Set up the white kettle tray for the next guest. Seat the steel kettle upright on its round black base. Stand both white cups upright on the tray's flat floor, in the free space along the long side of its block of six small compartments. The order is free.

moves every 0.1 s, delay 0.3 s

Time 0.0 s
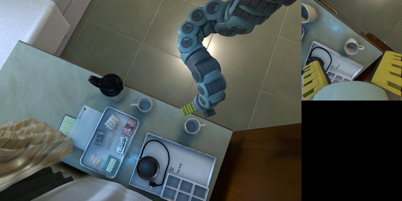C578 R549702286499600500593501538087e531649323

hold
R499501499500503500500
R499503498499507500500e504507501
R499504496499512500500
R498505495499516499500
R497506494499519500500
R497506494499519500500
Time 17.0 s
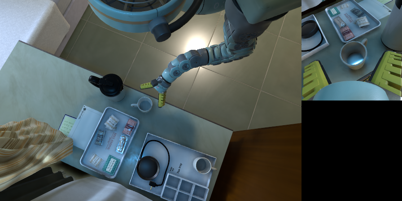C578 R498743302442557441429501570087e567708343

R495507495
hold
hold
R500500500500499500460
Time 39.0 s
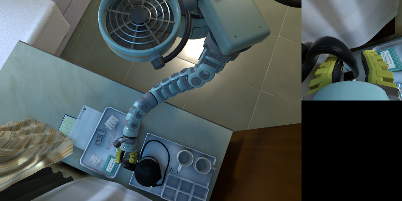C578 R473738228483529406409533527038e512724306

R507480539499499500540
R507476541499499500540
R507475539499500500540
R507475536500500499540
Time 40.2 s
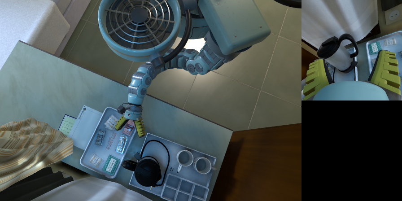C578 R478719261482529406409532527087e512717340

hold
hold
hold
hold
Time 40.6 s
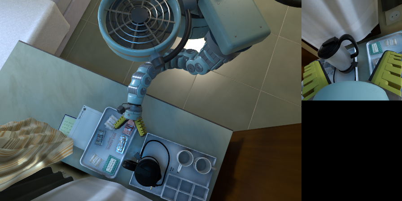C578 R478719261483529406409532527087e512717340

hold
hold
hold
hold
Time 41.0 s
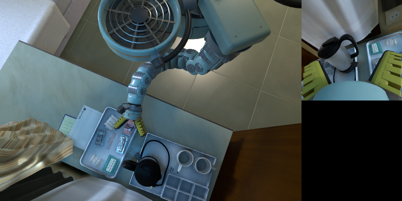C578 R478719260483529406409532527087e512717340

hold
hold
hold
hold
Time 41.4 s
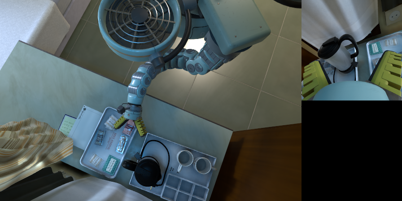C578 R478719260483529406409532527087e512717340

done
